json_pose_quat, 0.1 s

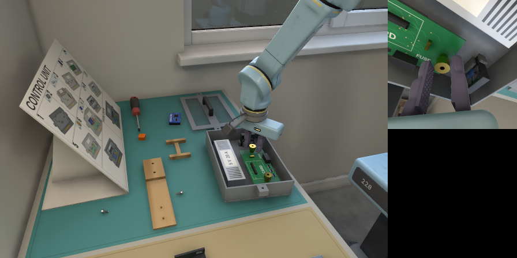R 439 -221 44, 0 0 -100, 62 -79 0, 25. Base. Camera 739 308 495, -21 -80 -57, -97 25 1
{"arm": {"position": [0.439, -0.221, 0.044], "rotation": [0.001, -0.945, -0.327, -0.002], "gripper": 0.025}, "base": [0.000, 0.000, 0.000]}

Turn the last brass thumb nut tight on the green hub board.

{"arm": {"position": [0.442, -0.216, 0.044], "rotation": [0.001, -0.841, -0.541, -0.001]}}
